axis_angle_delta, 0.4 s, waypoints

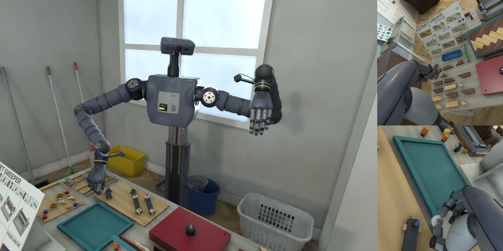R 464 -209 50, 0 -1 -100, 96 30 0, 6, tips 18 31 107, 18 61 108, 7 44 66, -10 42 59, -22 41 54. L 408 454 470, 0 0 -100, -100 0 0, 96, tips 15 12 123, 21 -106 124, 4 -106 125, -13 -107 122, -28 -104 102. Base. Camera 1260 415 718, -92 -24 -30, -27 96 6

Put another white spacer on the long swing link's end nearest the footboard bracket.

right position: -6.8 6.9 -0.1; rotation: 0.22 0.78 0.58 0.2; gripper: 0.0; thumb: 0.0 0.3 -0.1; index: 0.1 -0.5 -0.2; middle: 0.0 0.0 -0.1; ring: -0.1 0.0 -0.2; little: 0.1 0.0 -0.1
left position: 0.0 0.0 0.0
base: 0.0 0.0 0.0
